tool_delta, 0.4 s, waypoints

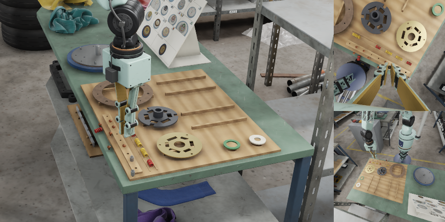R -84 825 1330, 1 100 0, 65 -1 -76, 10. Base. Camera 919, 2 50 87, 100 -4 0

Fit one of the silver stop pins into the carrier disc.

R570372490501499500490 B500500500
